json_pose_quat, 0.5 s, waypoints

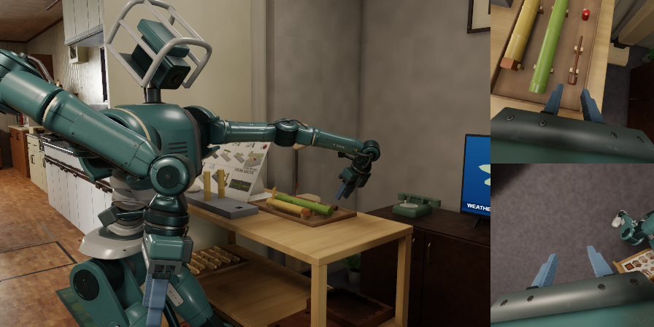R 300 -496 119, -14 -14 -98, -59 80 -3, 57. L 499 519 78, -46 27 -84, 58 81 -5, 34. Base. Camera 625 -1016 433, -31 94 -15, 95 31 -1
{"right": {"position": [0.300, -0.496, 0.119], "rotation": [0.089, 0.310, -0.945, 0.047], "gripper": 0.057}, "left": {"position": [0.499, 0.519, 0.078], "rotation": [0.272, -0.298, -0.913, -0.061], "gripper": 0.034}, "base": [0.000, 0.000, 0.000]}

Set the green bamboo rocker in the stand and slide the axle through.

{"left": {"position": [0.474, 0.535, 0.028], "rotation": [0.272, -0.302, -0.912, -0.062]}}
